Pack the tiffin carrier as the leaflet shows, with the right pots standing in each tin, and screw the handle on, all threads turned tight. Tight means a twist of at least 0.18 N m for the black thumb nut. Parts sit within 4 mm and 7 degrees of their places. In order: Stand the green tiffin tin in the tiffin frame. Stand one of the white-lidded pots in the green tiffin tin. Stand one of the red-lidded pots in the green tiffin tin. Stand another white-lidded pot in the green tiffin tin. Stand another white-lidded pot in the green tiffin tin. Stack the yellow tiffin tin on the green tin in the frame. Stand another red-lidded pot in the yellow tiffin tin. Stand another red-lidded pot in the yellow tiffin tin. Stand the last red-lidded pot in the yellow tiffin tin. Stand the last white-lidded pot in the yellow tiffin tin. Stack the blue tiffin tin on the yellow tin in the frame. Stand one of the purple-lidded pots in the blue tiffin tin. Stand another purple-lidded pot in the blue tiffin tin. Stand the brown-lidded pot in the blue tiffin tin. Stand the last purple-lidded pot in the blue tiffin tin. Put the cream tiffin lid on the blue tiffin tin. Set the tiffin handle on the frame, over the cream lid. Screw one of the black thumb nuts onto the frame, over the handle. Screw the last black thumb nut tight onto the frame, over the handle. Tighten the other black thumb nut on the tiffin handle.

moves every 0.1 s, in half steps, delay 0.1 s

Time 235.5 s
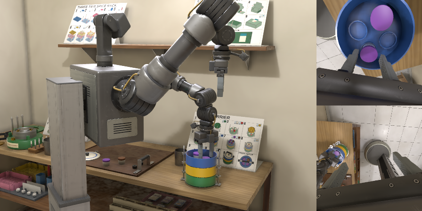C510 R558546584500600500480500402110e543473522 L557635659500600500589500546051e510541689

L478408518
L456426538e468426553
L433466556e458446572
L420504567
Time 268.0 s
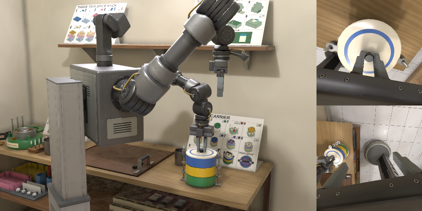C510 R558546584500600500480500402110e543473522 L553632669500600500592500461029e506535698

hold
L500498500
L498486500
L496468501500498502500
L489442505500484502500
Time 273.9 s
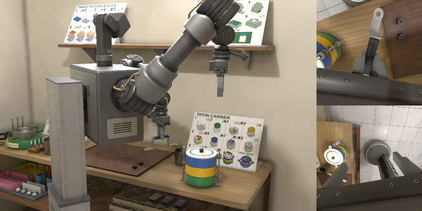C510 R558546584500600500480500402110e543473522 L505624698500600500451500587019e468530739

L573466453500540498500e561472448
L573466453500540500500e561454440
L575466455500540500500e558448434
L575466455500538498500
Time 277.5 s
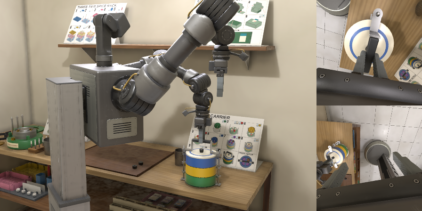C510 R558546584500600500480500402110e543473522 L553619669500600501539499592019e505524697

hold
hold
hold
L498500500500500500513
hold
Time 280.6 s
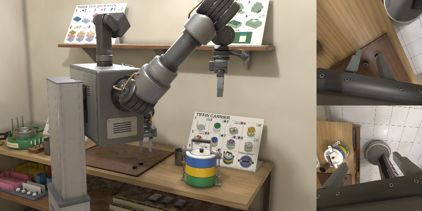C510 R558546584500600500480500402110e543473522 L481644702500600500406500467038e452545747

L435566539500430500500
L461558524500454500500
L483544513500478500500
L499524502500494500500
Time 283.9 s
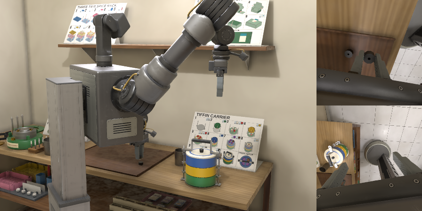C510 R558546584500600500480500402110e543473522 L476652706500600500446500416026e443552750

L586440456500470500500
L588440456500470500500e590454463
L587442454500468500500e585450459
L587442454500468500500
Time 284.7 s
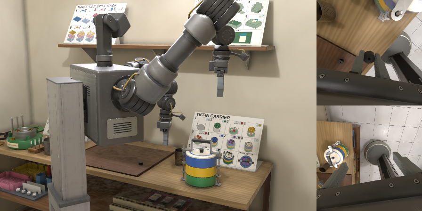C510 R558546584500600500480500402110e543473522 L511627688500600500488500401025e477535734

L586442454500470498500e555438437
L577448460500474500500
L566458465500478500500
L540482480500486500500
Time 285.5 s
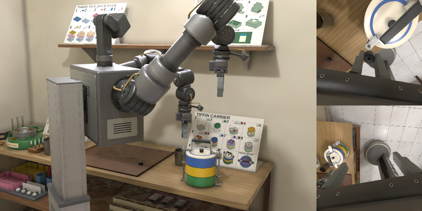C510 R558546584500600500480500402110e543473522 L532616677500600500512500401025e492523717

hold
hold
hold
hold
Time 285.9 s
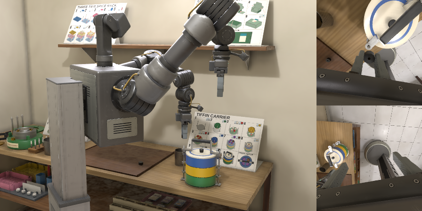C510 R558546584500600500480500402110e543473522 L532616677500600500512500401025e492524717

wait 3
L498498500
hold
hold
L500500500
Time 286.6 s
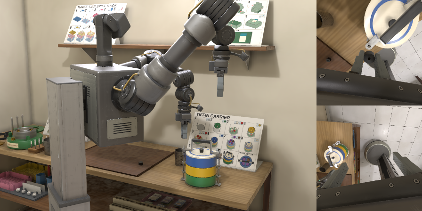C510 R558546584500600500480500402110e543473522 L532616677500600500512500401025e492524717

hold
L500506500
L500518500
L500530500
L500540500
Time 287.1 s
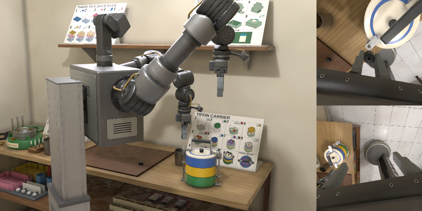C510 R558546584500600500480500402110e543473522 L532617677500600500512500401025e492525717

L500536500
L500526500
L500514500
L500510500
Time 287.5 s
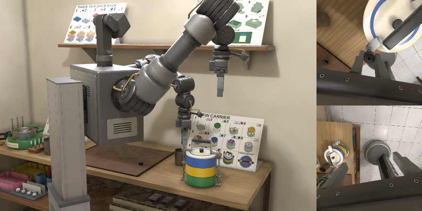C510 R558546584500600500480500402110e543473522 L532624677500600500512500401025e493530717

L500508500
hold
hold
hold
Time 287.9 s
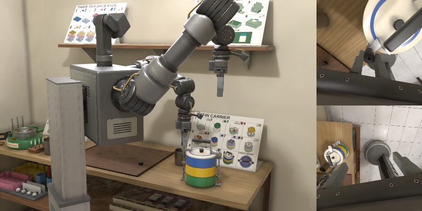C510 R558546584500600500480500402110e543473522 L532626677500600500512500401025e494531717

hold
L498504500
L498512500
L500516500500522500500
L500512500500562500500
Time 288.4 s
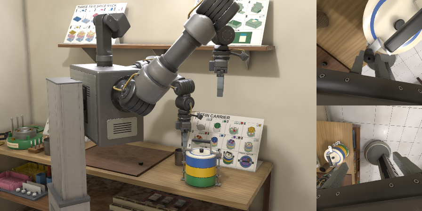C510 R558546584500600500480500402110e543473522 L532627677500600500512500401025e494532717

L498504499500594500500
L498504500500608500500
L498502500500610500500
L500502500500608500500
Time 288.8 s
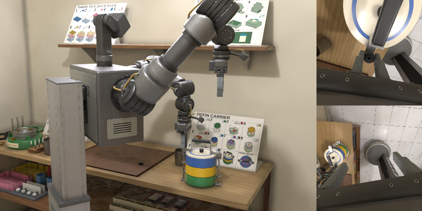C510 R558546584500600500480500402110e543473522 L532628677500600500466500406025e494531716

L500502500500608500500
L500502498500608500500
L500504498500606500500
L500502498500608502500
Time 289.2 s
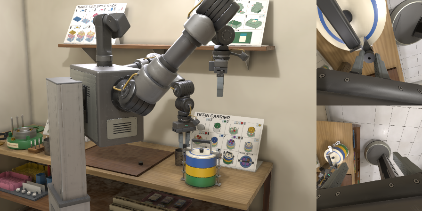C510 R558546584500600500480500402110e543473522 L532628678500600500407500464024e494528715

L500502498500608502500
L500502498500610500500
L500502498500610500500
L500504498500608500500
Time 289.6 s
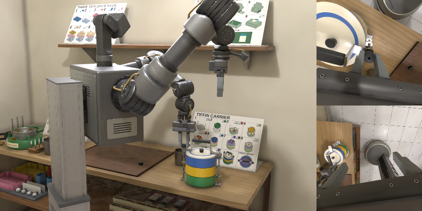C510 R558546584500600500480500402110e543473522 L532628678500600500408500539024e495525713

L498502499500608500500
L498502499500608502500
L498502500500608502500
L498502500500608500500
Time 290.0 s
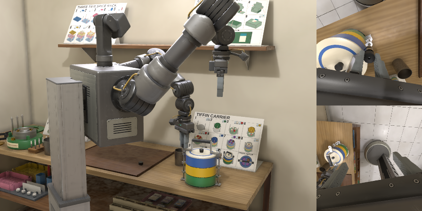C510 R558546584500600500480500402110e543473522 L532628678500600500452500588024e496522711

L498502500500608500500
L498502500500608500500
L498502500500608502500
L498504500500608502500
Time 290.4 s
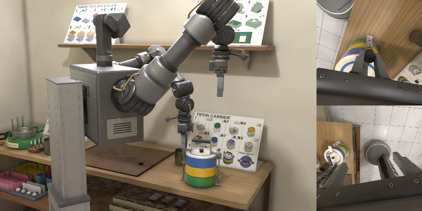C510 R558546584500600500480500402110e543473522 L532628677500600500526500597024e496519709

L498502500500608500500
L498502500500610500500
L500502500500608500500
L500504500500610500500
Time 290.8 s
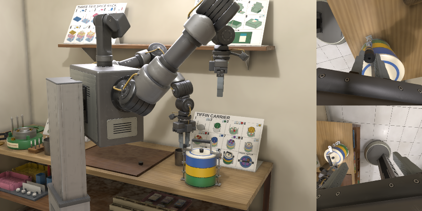C510 R558546584500600500480500402110e543473522 L532629677500600500590500544024e497515706

L500504500500608500500
L500502500500608500500
L500502500500608500500
L500502500500598500500
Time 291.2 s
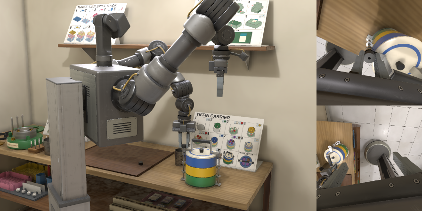C510 R558546584500600500480500402110e543473522 L532629677500600500597500478024e498512703

L500502500500562500500
hold
L500502500500504500500
hold
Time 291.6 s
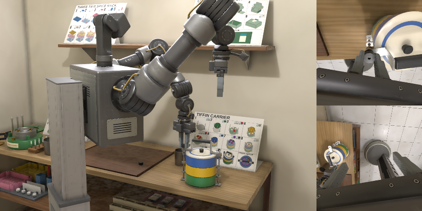C510 R558546584500600500480500402110e543473522 L532629677500600500571500429024e498510701

L500502500500500500510
L500502500500498500509
hold
hold
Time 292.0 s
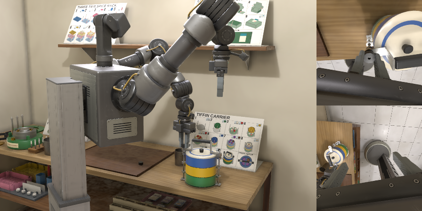C510 R558546584500600500480500402110e543473522 L532629677500600500570500429027e498510701

hold
L500500500500472500500e497516519
L500500498500428500500e488550552
L500500500500396500500e482578570
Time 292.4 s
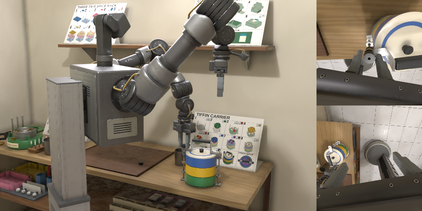C510 R558546584500600500480500402110e543473522 L532629677500600500575500434033e498512702

L499502504500386500500
L499500504500386500500
L500500500502384500500
L501500496500386500500
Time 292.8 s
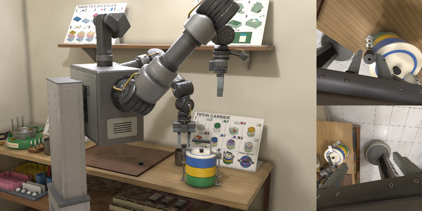C510 R558546585500600500480500402110e543473522 L532629678500600500600500504033e495523712

L501500498500386500500
L500500500500386500500
L499500502500386500500
L498500500500388500500
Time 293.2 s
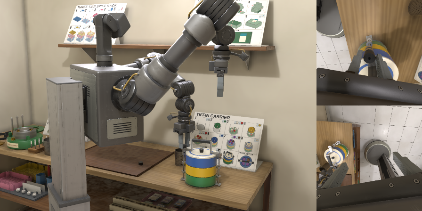C510 R558546584500600500480500402110e543473522 L532629677500600500565500576033e495528715

L500500500500386500500e500508500
L500500498500384500500
L500500500500386502500
L498500500500386502500
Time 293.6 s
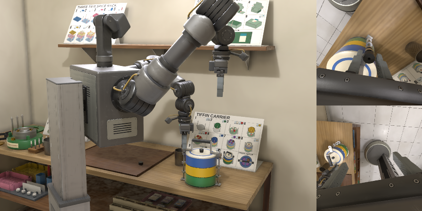C510 R558546584500600500480500402110e543473522 L532629677500600500490500600033e494531716

L500500500500384500500
L500500500500386500500e501502498
L500500500500386500500e501494498
L500498498502384500500
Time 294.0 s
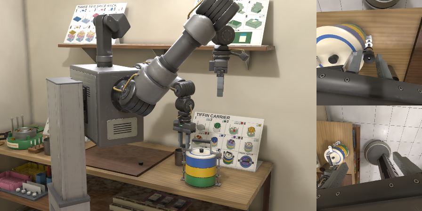C510 R558546584500600500480500402110e543473522 L532629678500600499422500562033e493535718

L500500498500384500500e501496498
L500500500500384500500
L500500502500386500500e500502500
L498502500500386500500e500498500
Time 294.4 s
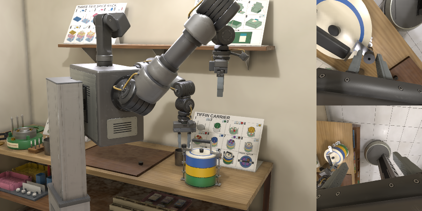C510 R558546584500600500480500402110e543473522 L532629677500600500401500485033e494534717

L500500500500386500500
L500498500500384500500e499504502
L500500500500386500500e499504502
L500500500500386500500e501492498
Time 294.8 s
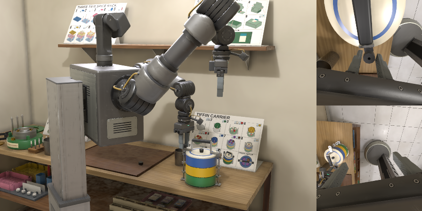C510 R558546584500600500480500402110e543473522 L532629678500600500442500418033e493535718

L500500500500386500500e501494498
L500498500500414500500
L500500500500456500500
hold
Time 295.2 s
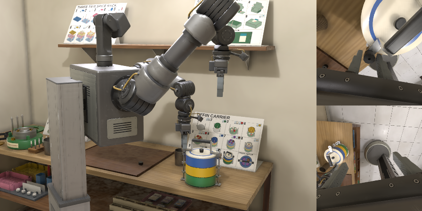C510 R558546584500600500480500402110e543473522 L532629677500600500513500401033e494535717

L500500500500500500467
hold
L500500498500500500500
hold
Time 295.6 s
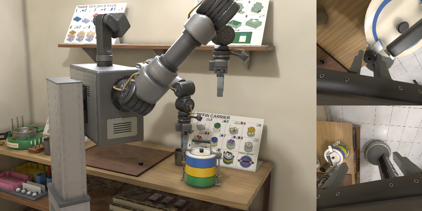C510 R558546584500600500480500402110e543473522 L532629678500600500518500402026e494535718

hold
L500500500500530500500
L500500500500574500500e501482496
L500500500500606500500
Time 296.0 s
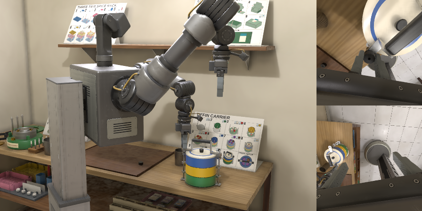C510 R558546584500600500480500402110e543473522 L532629678500600500505500400025e494535717

L498500500500616500500
L498500500500618500500
L500500500500618500500e505476488
L500500500500618500500
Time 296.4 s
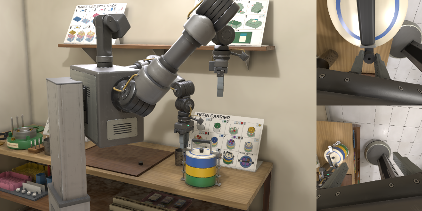C510 R558546584500600500480500402110e543473522 L532629677500600500431500428025e494531716

L500500500500618500500
L500500500500618500500e505476486
L500500500500618500500
L500500500500618500500
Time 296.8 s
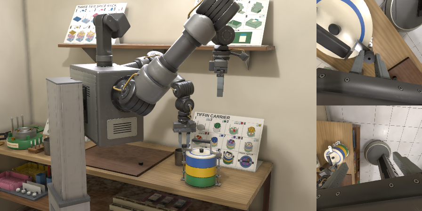C510 R558546584500600500480500402110e543473522 L532629677500600500400500503025e495526714

L500500500500618500500e506474482
L500500500500618500500
L500500500500618500500e503498495
L500500500500616500500
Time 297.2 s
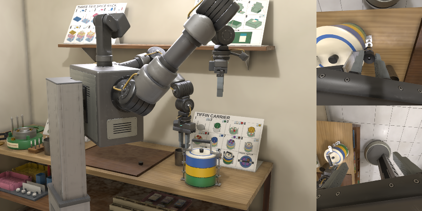C510 R558546584500600500480500402110e543473522 L532629677500600500436500576025e496521711

L500500500500618500500e500506502
L500500500500618500500
L500500500500618500500e500508502
L500500500500618500500
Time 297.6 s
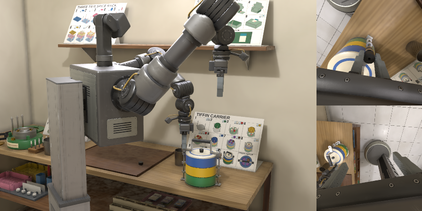C510 R558546584500600500480500402110e543473522 L532629677500600500513500599025e496521711

L500500500500618500500e500502500
L500500500500618500500e500502500
L500500500500618500500
L500500500500618500500e500498500
